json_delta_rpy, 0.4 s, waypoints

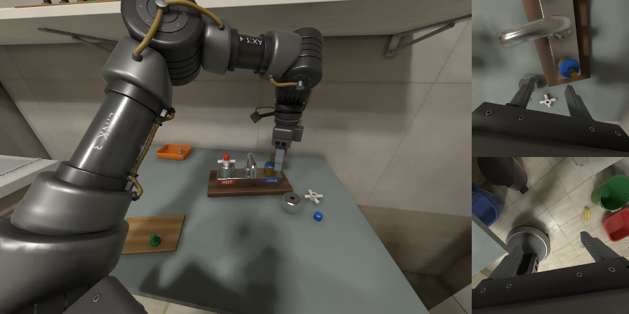R 399 -377 118, 0 0 -100, 0 -100 0, 110. L 549 139 120, 0 -1 -100, 99 11 0, 58. Base. Head 31 29. Camera 128 46 367, 75 45 -49, 51 -86 0

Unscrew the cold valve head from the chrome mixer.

{"right": {"position": {"x": 0.2, "y": 0.0, "z": 0.4}}, "left": {"position": {"x": 28.6, "y": 35.6, "z": 16.5}, "rotation": {"roll": 0.5, "pitch": 0.1, "yaw": -10.3}}, "base": {"forward": -0.1, "left": 0.0, "turn_left": -0.1}, "head": {"pan": -0.1, "tilt": 0.0}}
